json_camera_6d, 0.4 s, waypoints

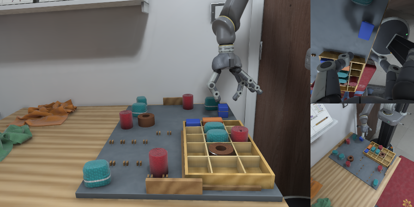R 293 -31 971, 7 98 20, 100 -8 5, 50, tips 0 -38 176, 30 125 157, 0 36 178, -30 125 157. Camera 423, -6 -95 -31
{"arm": {"position": [0.293, -0.031, 0.971], "rotation": [-0.069, -0.193, 0.979, 0.995, -0.083, 0.054], "gripper": 0.050, "thumb": [0.000, -0.038, 0.176], "index": [0.030, 0.125, 0.157], "middle": [0.000, 0.036, 0.178], "ring": [-0.030, 0.125, 0.157]}}

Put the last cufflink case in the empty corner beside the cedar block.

{"arm": {"position": [0.300, -0.030, 1.033], "rotation": [0.150, -0.192, 0.970, 0.986, -0.039, -0.161], "gripper": 0.051, "thumb": [0.000, -0.038, 0.176], "index": [0.030, 0.125, 0.157], "middle": [0.000, 0.036, 0.177], "ring": [-0.030, 0.124, 0.157]}}
